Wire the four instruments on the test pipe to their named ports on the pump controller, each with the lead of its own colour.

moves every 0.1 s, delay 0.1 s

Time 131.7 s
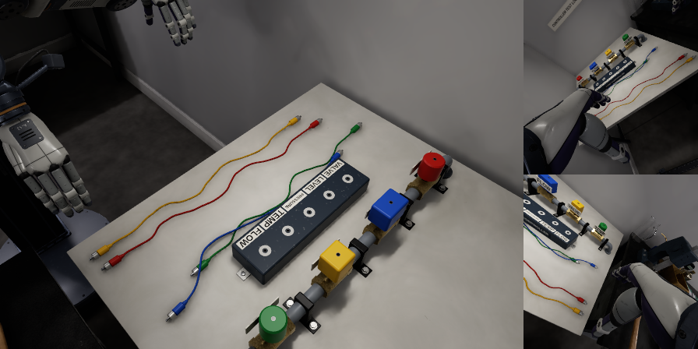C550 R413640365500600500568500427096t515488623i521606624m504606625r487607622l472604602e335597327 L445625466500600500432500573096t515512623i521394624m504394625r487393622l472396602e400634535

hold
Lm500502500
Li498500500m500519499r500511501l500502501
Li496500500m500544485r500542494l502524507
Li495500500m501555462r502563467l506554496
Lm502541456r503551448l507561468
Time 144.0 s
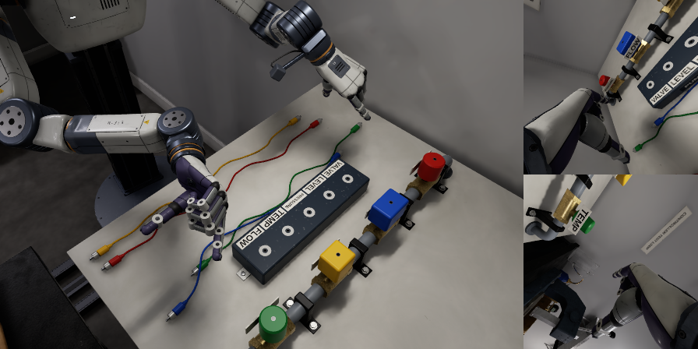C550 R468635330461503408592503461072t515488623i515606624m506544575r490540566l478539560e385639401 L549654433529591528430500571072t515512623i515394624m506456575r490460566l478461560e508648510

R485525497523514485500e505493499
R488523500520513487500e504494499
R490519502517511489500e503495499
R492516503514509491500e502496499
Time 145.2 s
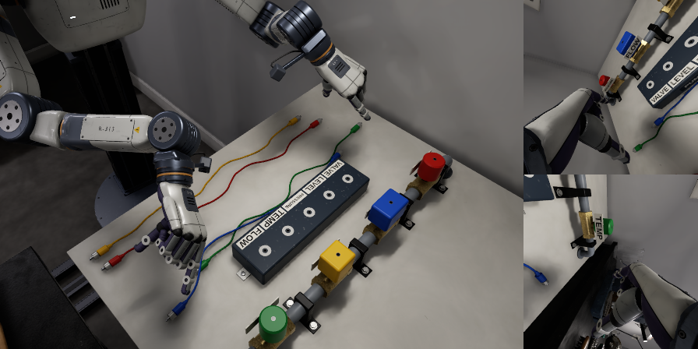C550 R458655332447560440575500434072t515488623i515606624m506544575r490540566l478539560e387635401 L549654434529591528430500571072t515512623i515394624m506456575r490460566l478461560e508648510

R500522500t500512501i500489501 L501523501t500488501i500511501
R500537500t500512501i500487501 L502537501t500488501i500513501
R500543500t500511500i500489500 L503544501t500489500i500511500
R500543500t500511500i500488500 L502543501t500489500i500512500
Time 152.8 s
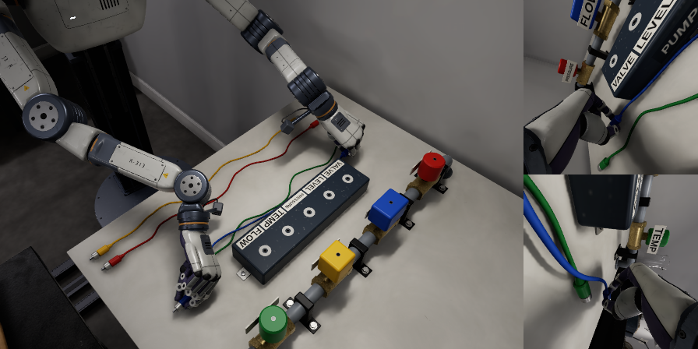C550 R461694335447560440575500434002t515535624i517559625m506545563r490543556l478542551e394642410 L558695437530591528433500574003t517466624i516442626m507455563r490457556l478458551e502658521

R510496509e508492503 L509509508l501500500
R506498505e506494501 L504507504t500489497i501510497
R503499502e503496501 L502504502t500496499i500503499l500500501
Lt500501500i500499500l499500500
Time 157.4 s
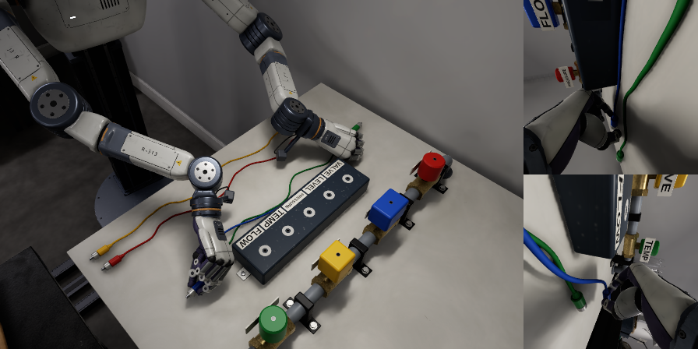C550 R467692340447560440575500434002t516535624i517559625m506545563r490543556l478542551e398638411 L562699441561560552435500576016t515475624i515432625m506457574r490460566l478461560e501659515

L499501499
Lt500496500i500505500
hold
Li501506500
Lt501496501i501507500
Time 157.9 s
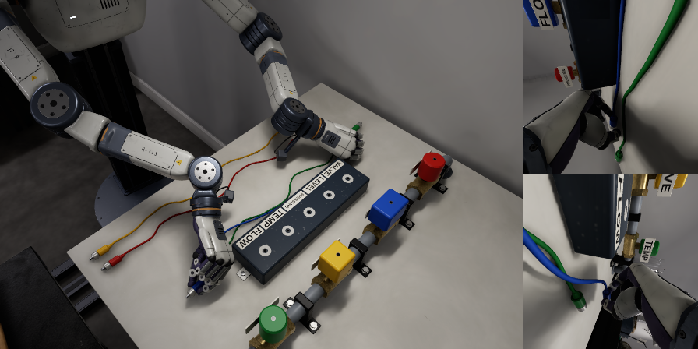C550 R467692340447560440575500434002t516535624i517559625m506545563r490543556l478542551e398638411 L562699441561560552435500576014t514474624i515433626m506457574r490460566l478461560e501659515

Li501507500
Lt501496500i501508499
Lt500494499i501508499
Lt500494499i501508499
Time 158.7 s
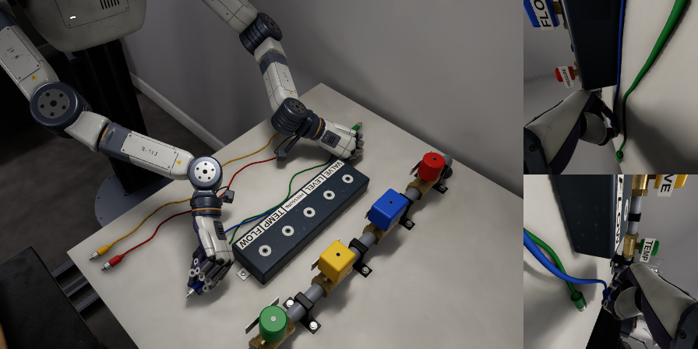C550 R467692340447560440575500434002t516535624i517559625m506545563r490543556l478542551e398638411 L562699441561560551435501576004t515468625i516442626m506457574r490460566l479461559e501659515

Lt502481494i504520492m500500497r500500497
Lt502481493m500500497r500500497l501500498
Lm500500497r500500497l500500498
Lt503481494m500500497r500500497l500500498
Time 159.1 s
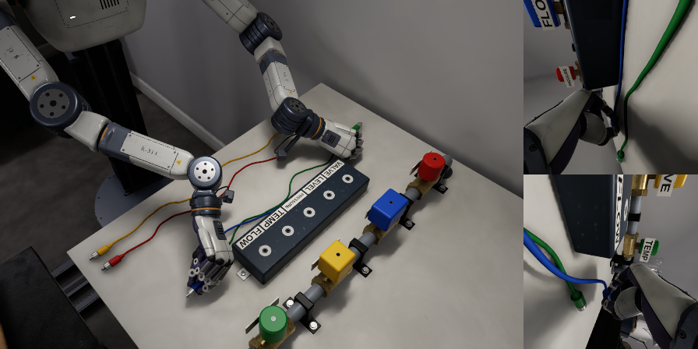C550 R466692340447560440575500434002t516535624i517559625m506545563r490543556l478542551e398638411 L562698441561560552435501576002t514467624i519442626m506457570r490460562l479461556e501659515

hold
Lt505481494m500500497r500499497l500499498
hold
L499503500t503490497i500511496m500500499r500500499l500500499
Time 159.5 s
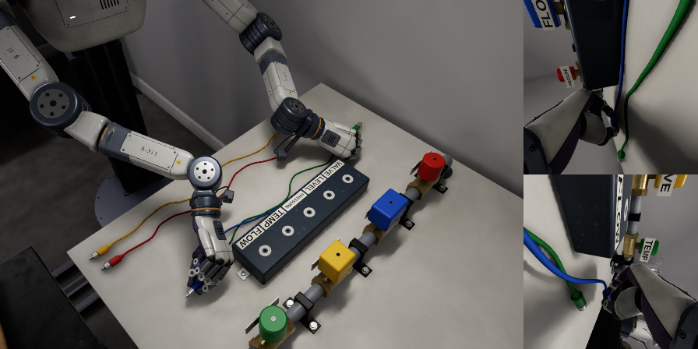C550 R466692340447560440575500434002t516535624i517559625m506545563r490543556l478542551e398638411 L562698441561560552435501576002t513467624i519442626m507457566r490460559l479460554e501659515

L500501500t499500500i500501500m500500502r500501501l500501501
L500495500500500500500t499502500i500498500m500500502
L500487500t499503500i500496500r500500501
L500476500500500500500t500508499i499489499m500500502r500500502l501500502
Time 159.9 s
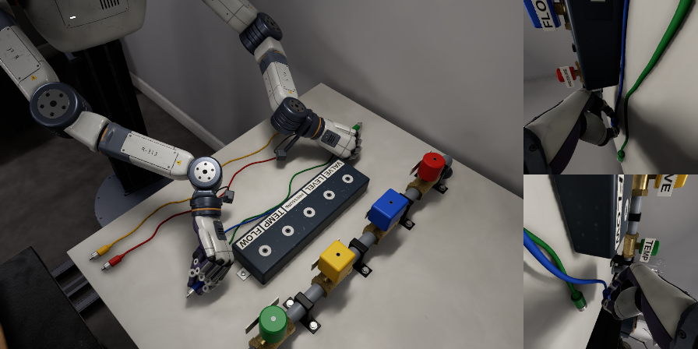C550 R467692340447560440575500434002t516535624i517559625m506545563r490543556l478542551e398638411 L562698441561560552435501576005t513469625i519441626m507457567r490460559l478461553e501659515

L500466500t501508499i497490499m500500504l501501502
L500465500t502504500i497494500m500500505r500499504l501501503
L500469500m500500505r500499504l500500502
L500477500501500501500i499501500l500500502
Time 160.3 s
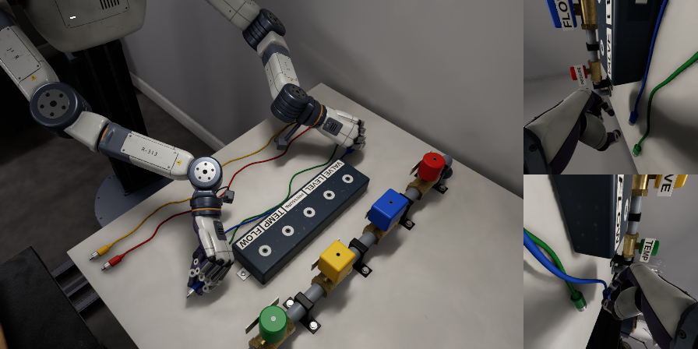C550 R466692340447560440575500434002t516535624i517559625m506545563r490543556l478542551e398638411 L562687441561560551435501576017t514476624i517431625m506457571r491460561l479461556e504656516

L501484500i499501500l500500502
L500492500t500499500r499500502
hold
Ll500499501
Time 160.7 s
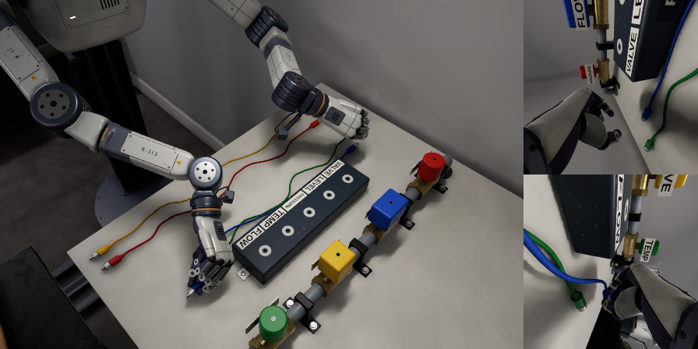C550 R467692340447560440575500434002t516535624i517559625m506545563r490543556l478542551e398638411 L562680441561560552435500576016t515475624i515432626m507457574r490459564l479462558e505654516

hold
hold
L500509500
L500520501
L499531501e495506502
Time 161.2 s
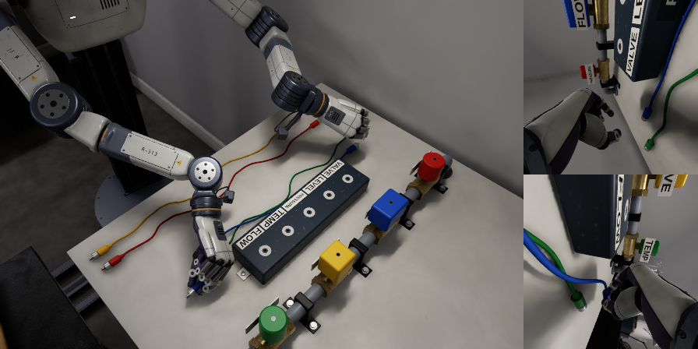C550 R467692340447560440575500434002t516535624i517559625m506545563r490543556l478542551e398638411 L562680441561560552435500576016t515475624i515432626m507457574r490459566l478461559e505654516

L499536501
L499535501
L499529500
L500520500
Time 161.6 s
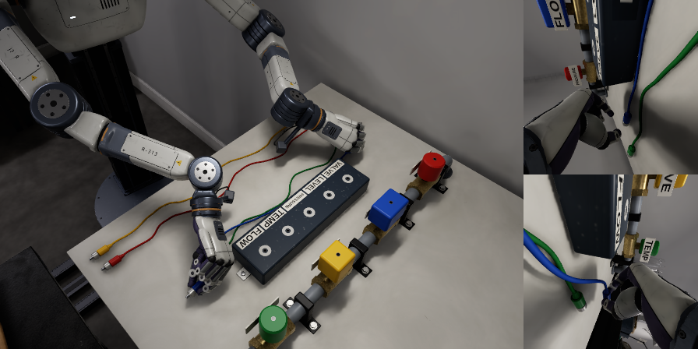C550 R467692340447560440575500434002t516535624i517559625m506545563r490543556l478542551e398638411 L562693441561560552435499576015t515475624i515432626m507457574r490459566l478461559e502657516

L500513500
L500506500
hold
hold
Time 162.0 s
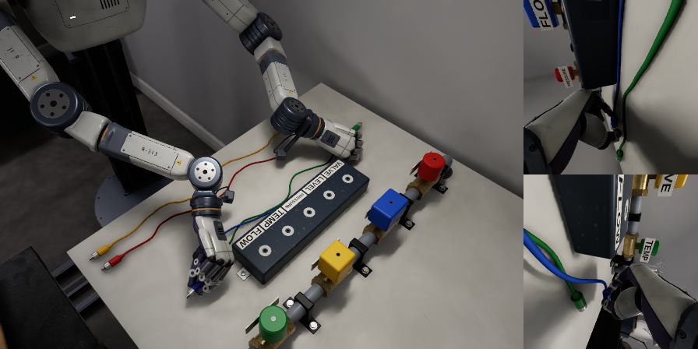C550 R467692340447560440575500434002t516535624i517559625m506545563r490543556l478542551e398638411 L562699441561560552435500576015t515475624i515432626m507457574r490459566l478461559e501659516

L499501499500500500500t500495500i500506500
hold
Lt500495500i500507499
Lt500496500i501508499
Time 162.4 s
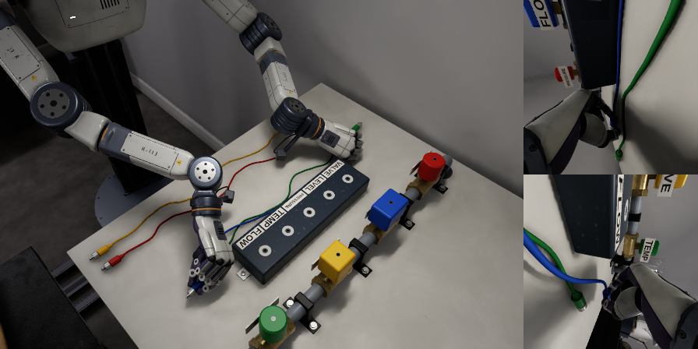C550 R467692340447560440575500434002t516535624i517559625m506545563r490543556l478542551e398638411 L562699441561560552435500576010t514471624i515435626m507457574r490459566l478461559e501659516

Lt501496500
Lt501496500i501506500
Lt501500500
Lt501494498i501508497
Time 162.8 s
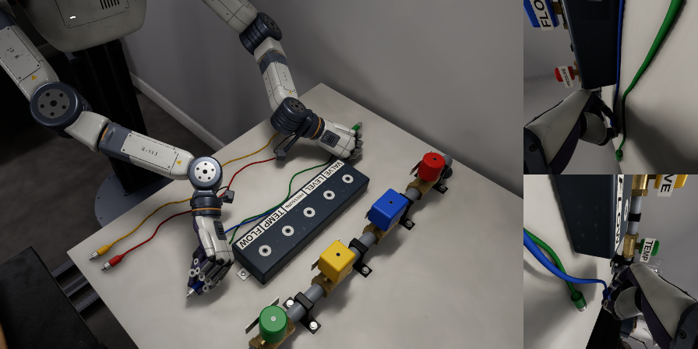C550 R467692340447560440575500434002t516535624i517559625m506545563r490543556l478542551e398638411 L562699441561560552435500576005t515468625i515440626m507457574r490459566l478461559e501659516

Lt501486495i502514494m500500497r500500497l500500498
Lt502480493i503518492l501500497
Lm500500497
Lt502482494m500500497r500500497l501499498
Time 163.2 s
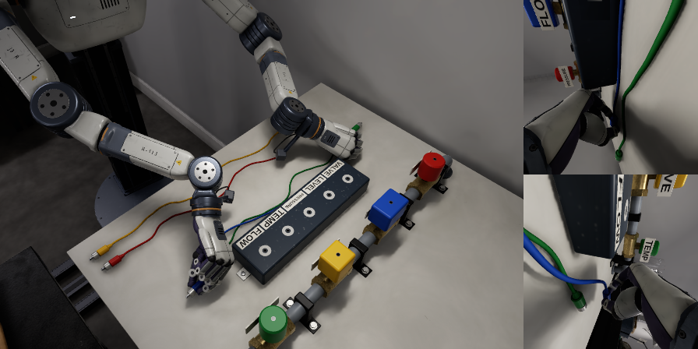C550 R467692340447560440575500434002t516535624i517559625m506545563r490543556l478542551e398638411 L562699441561561551435500576003t515467624i516442625m507457571r490459563l479461557e501659516

Lm500500497l501499498
Lm500500497r500500497l500500498
Lm500500497r500499497l500500498
hold
R501498500500500498500 L499495499499500500500t503475490i505524489m500500497r500499497l500499498
R503494502501501495500 L498484498496499500500t503474489i505525488m500500497l500499498
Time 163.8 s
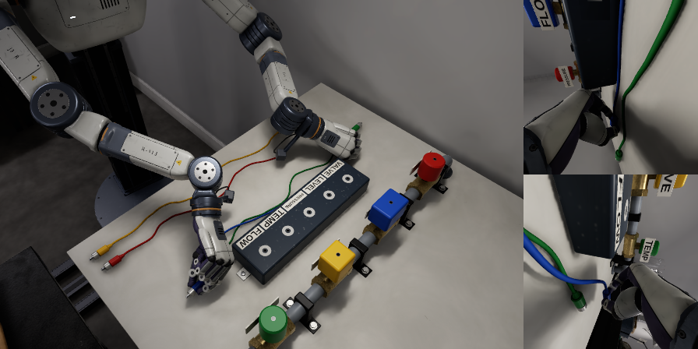C550 R467692340447560440575500434002t516535624i517559625m506545563r490543556l478542551e398638411 L562699441561561551435500576003t515467624i516442625m507456566r490459559l478460553e501659516

R505488503503503491500e494494490 L498470497491497500500t503473489i505526488r500499498
R506482504504505487500e493491488 L498462497487495501500t502480493i503519492m500499498r500499498l500499498
R508478505505505484500e491492487 L499460496484495502500t501488496i502512496
R509478506505506483500e491494490 L499463494483495503500r500499499
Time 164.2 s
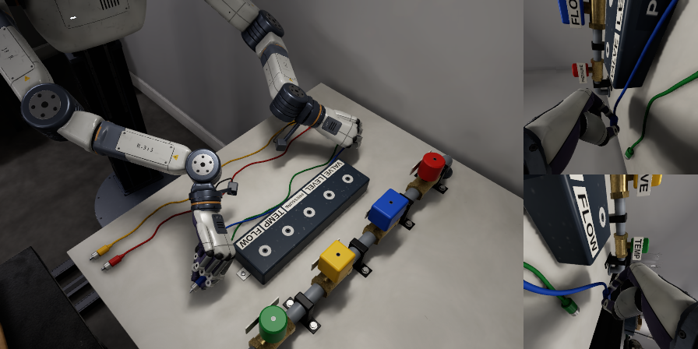C550 R469687342454569444572492431002t516535624i517559625m506545563r490543556l478542551e396637408 L561688440558568545432509573003t515466624i516442625m507456563r490458556l478458551e502658517

R509478506505506483500 L499467493482495504500
R509478505505506483500 L499469492482495505500
R509477505505506482500 L499470492481495504500
R509478506505506482500 L499470492481495504500
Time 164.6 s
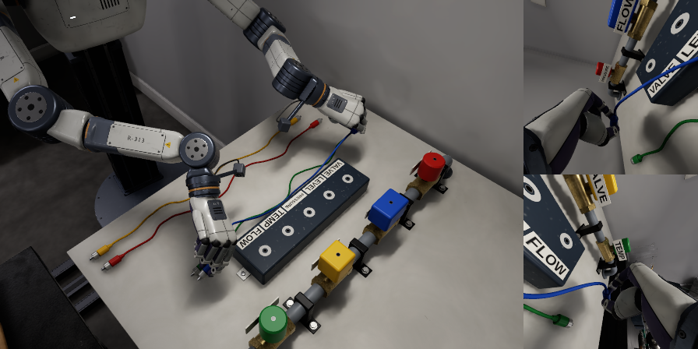C550 R473679344468582453563481425002t516535624i517559625m506545563r490543556l478542551e392635404 L560675436551581530426522564003t515467624i516441625m507455563r490457555l478458550e504657518

R509478506505506483500 L499470493482495504500e502497499
R509479506505505483500 L499470493482495505500
R509479506505505483500 L500471492482495505500
R508479506505506482500 L500473490482495505500
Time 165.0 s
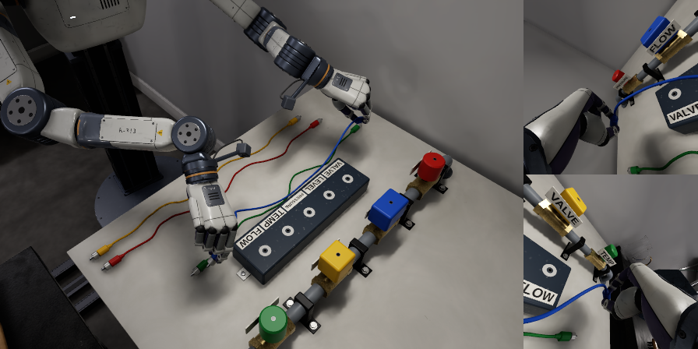C550 R478670347486591460551472419002t516535624i517559625m506545563r490543556l478542551e390634402 L559664433544589512421532552003t515467624i516441625m507455563r490457555l478458550e504656517

R508479506505506482500 L501475487482495506500
R508479506505506483500 L503478484483494507500
R509479506505506483500 L506481481483494508500
R509479506505506483500 L507484478484494508500
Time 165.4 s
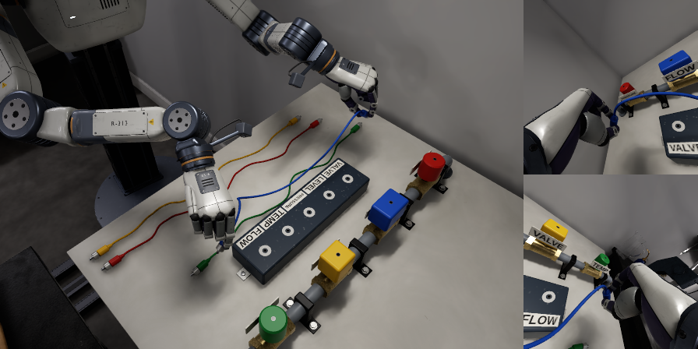C550 R482662349505594467537467413002t516535624i517559625m506545563r490543556l478542551e388635402 L560654426535593493414535537003t515467624i516441625m507455563r490457555l478458550e503656513

R509481506505506482500e497502499 L509486475484494509500
R509482506505506482500 L510489472485494510500
R508486506506506483500 L512492471485494511500
R508492506507506484500 L513493470485494511500
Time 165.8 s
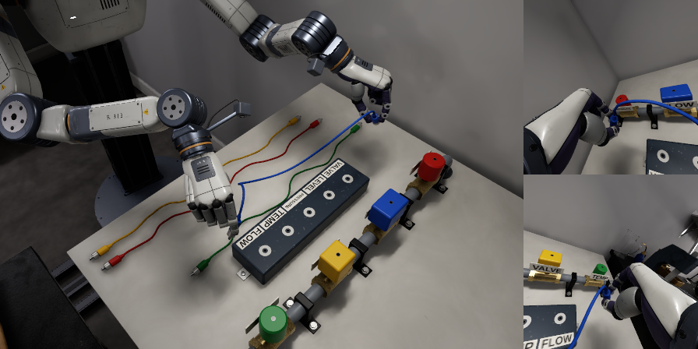C550 R486654352526592472521466408002t516535624i517559625m506545563r490543556l478542551e388636402 L563649416524594475407529523003t515467624i516441625m507455563r490457555l478458550e501653502

R508500507508506485500 L513494469485494511500t502487496i502514495
R508508507510506486500 L512494468485494511500t503484495i503517494
R507516506511506486500 L512495468486494511500t503481493i504519492
R506524505513507487500 L512495468486494511500t503478492i504521491
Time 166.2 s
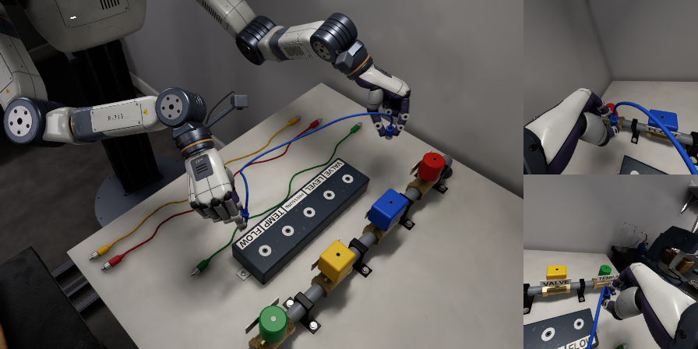C550 R490655355542588479507474404002t516535624i517559625m506545563r490543556l478542551e388640404 L567647402512590458402517510003t515467624i516442625m507455563r490457555l478458550e500648490

R505529505514507488500 L509497466486493511500t503475490i503524489
R505532505514506489500e500513510 L504501463486494511500t504473489i502526488
R505534505512505490500e499513510 L498509466488495509500t506474489i501526487
R503534503509504492500e499513509 L492520476
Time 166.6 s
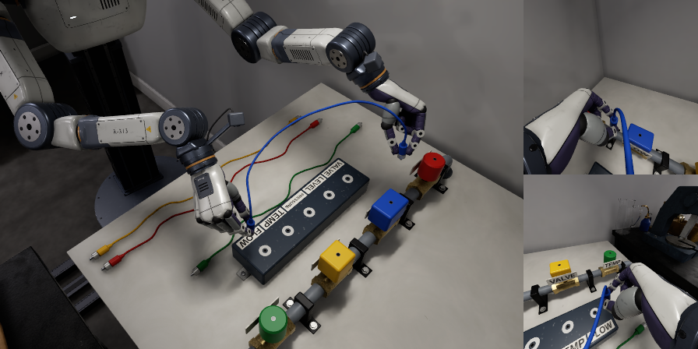C550 R493666357555583491495492400002t516535624i517559625m506545563r490543556l478542551e389646408 L569646388502582443400502500002t513466624i517442625m507455563r490457555l478458550e497639479

R502531503506503495500e499511508 L491525487t507473489i505525488
R501523502 L494522495t505480493i503519492
R501513501 L498513499t504488496i502511496
R500506500
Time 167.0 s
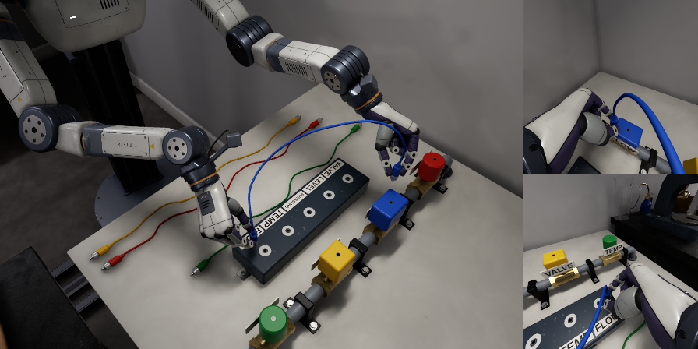C550 R494677358560580495491500400002t516535624i517559625m506545563r490543556l478542551e388650412 L567654383501580440400500498003t515467624i516442625m507455563r490457555l478458550e494639476

L500501500
L500500500t501488497
hold
hold
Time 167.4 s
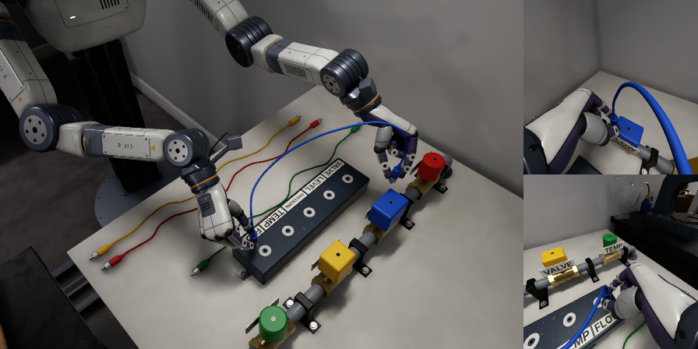C550 R494678358560580495491500400002t516535624i517559625m506545563r490543556l478542551e388650412 L567655383501580440400500498003t517467624i516441625m507455563r490457555l478458550e494640477

hold
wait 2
R500499501
hold
hold
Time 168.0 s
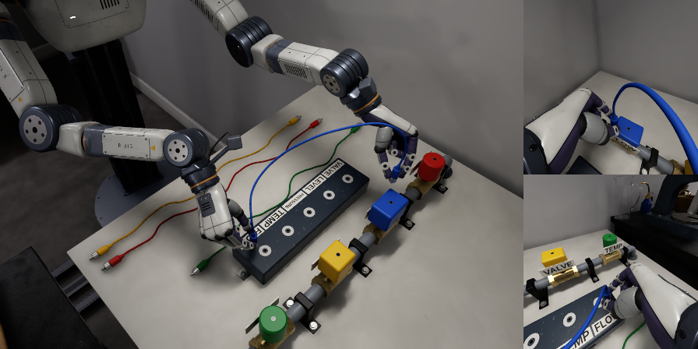C550 R494677358560580495491500400002t516535624i517559625m506545563r490543556l478542551e388650412 L567655383501580440400500498003t517467624i516441625m507455563r490457555l478458550e494640477

Lt500488496
hold
hold
R504501500 L499501493500500499500
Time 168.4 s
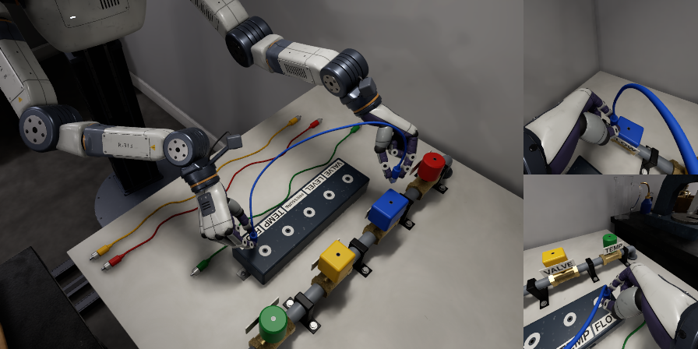C550 R494677358560580495491500400002t516535624i517559625m506545563r490543556l478542551e388650412 L567655383501580440400500498003t516467624i516441625m507455563r490457555l478458550e494640477

R508502499499500501500e508492499 L498502486501500497500
R512503499498500501500e511489498 L496503480501500496500
R512504498497500501500e511488499 L497504480502500496500
R510505500e510491500 L497504483501500497500
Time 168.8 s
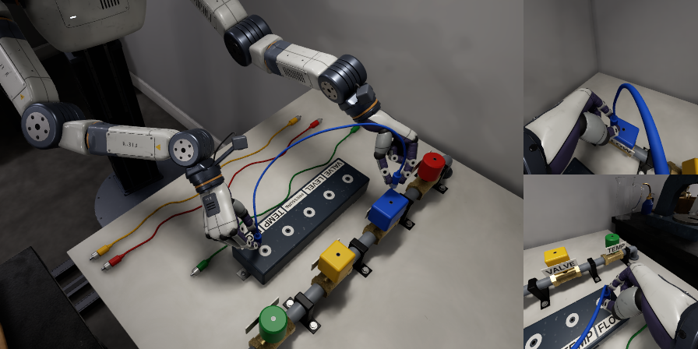C550 R496678358559580493491498400002t516535624i517559625m506545563r490543556l478542551e391648412 L566656378504580441400503498003t516467624i516441625m507455563r490457555l478458550e493637474

R508503500e507492499 L498504489501500498500
R503504500e503495498 L499505496
R501504500e501496497 L500504498
R500505500e499496497 L500504499
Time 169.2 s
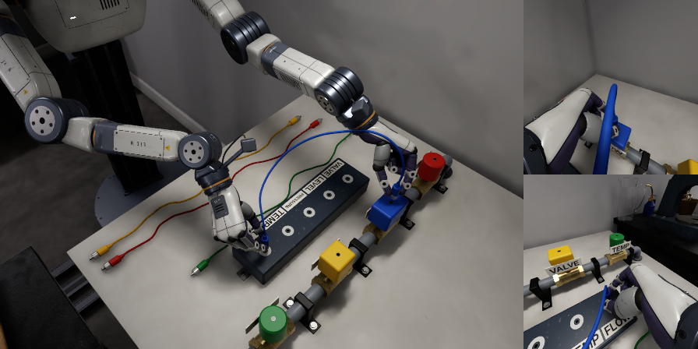C550 R499680358559581492491497400002t516535624i517559625m506545563r490543556l478542551e393645411 L565658374506581442400506499003t516467624i516441625m507455563r490457555l478458550e492633470

R500505500e500496497 L500505500
R500505500t504525489e500497497 L500504500
R499505499e499497497 L500505500
hold
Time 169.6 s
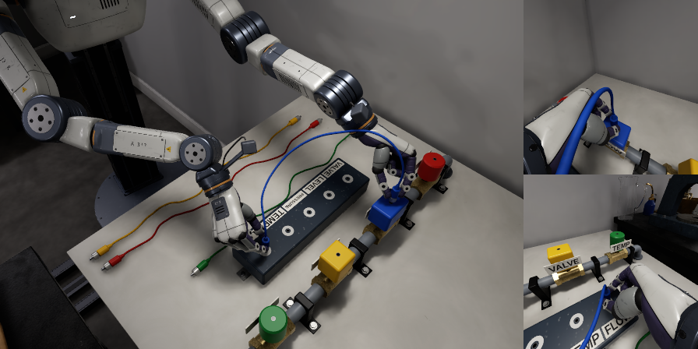C550 R499681358559580492491496400002t517535624i517559625m506545563r490543556l478542551e393643410 L565659373506581442400506499003t516467624i516441625m507455563r490457555l478458550e491633470

R500503499500500501500
R501503500 Lt499485495i502515494
R501503500 Lt500482494i503518493
Rt501524490i504473487 Lt500480492i504521491
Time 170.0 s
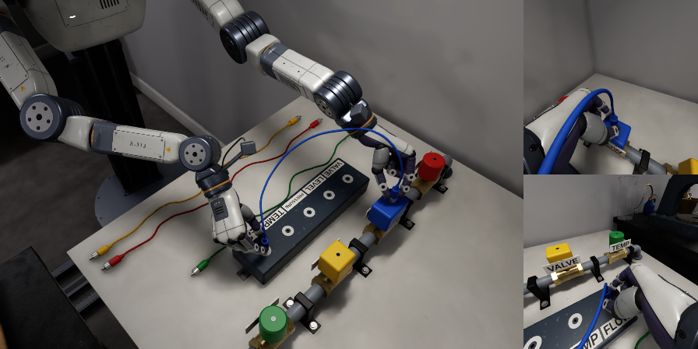C550 R499682358559581492491496400002t518535624i517559625m506545563r490543556l478542551e393643410 L565660373506581442400506499003t516466624i516441625m507455563r490457555l478458550e491633470

Lt500477491i504523490
Lt501474489i504525488
L501502500i503527487
Lt502474489
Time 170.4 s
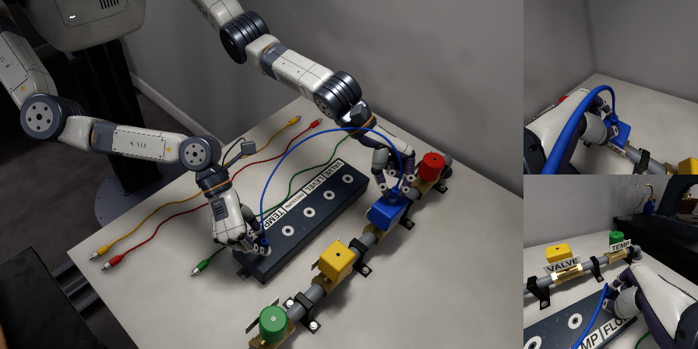C550 R499682358559581492491496400002t518535624i516559625m506545563r490543556l478542551e393643410 L565660373506581442400506499002t515466624i518441625m507455563r490457555l478458550e491633470

Lt503474489
hold
hold
R501501500t500524490
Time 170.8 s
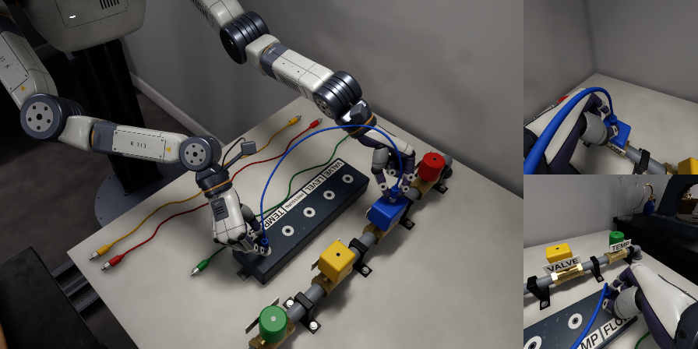C550 R499682358559581492491496400002t518535624i516559625m506545563r490543556l478542551e393643410 L565660373506581442400506499002t515466624i516442625m507455563r490457555l478458550e491633470

R501498500
R501497499
R500498497
R500500497
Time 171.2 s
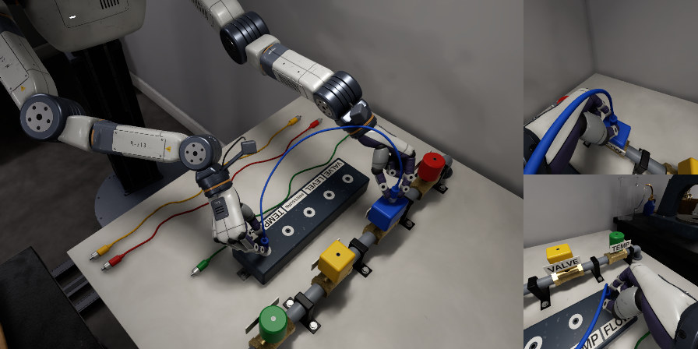C550 R499681358558581492491496400002t518535624i516559625m506545563r490543556l478542551e393642410 L565660373506581442400506499002t515466624i516442625m507455563r490457555l478458550e491634470

R500502498
R501504499
R501505500t499525490e500498498
R501505500e500498498
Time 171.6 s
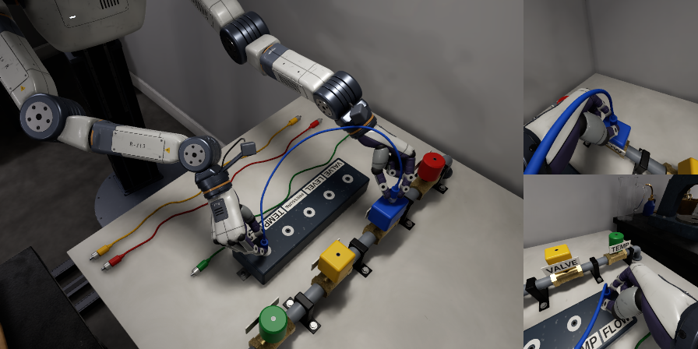C550 R499681357558581492491496400002t518535624i516559625m506545563r490543556l478542551e393642409 L565660373506581442400506499002t515466624i516442625m507455563r490457555l478458550e491634470

Re499499499
hold
hold
hold
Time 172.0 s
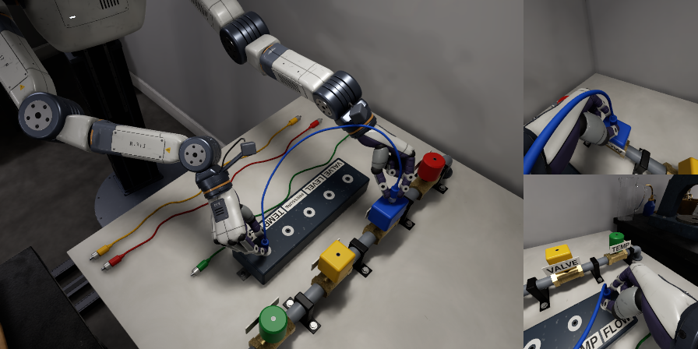C550 R499681357559581492492496400002t517535624i516559625m506545563r490543556l478542551e393641409 L565660373506581442400506499002t515466624i516442625m507455563r490457555l478458550e491634470

R500501500
R500498500
R502498500
R503499501
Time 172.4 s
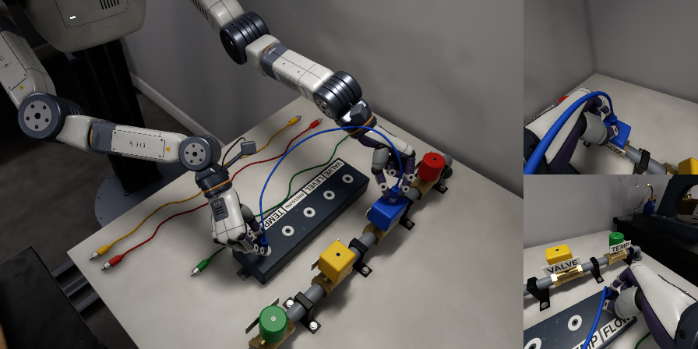C550 R499681357558581492491496400002t515534624i516559625m506545563r490543556l478542551e393641409 L565660373506581442400506499002t515466624i516442625m507455563r490457555l478458550e491634470

R503501502
R502503501e500497499
R501505500e500495497
R500506499t505526489e499496497
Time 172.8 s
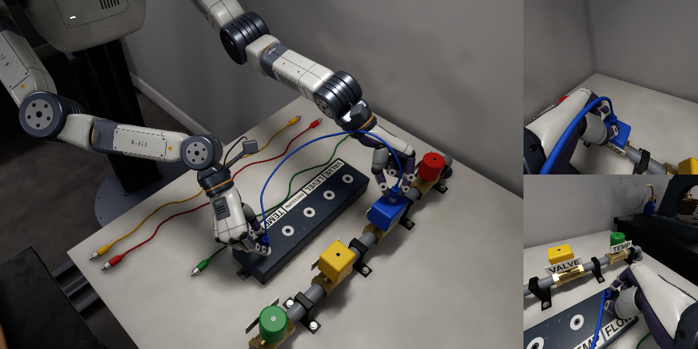C550 R500681358559581492491496400002t513535624i516559625m506545563r490543556l478542551e394641409 L565660373506581442400506499002t515466624i516442625m507455563r490457555l478458550e491634470

Re499498499
hold
hold
hold
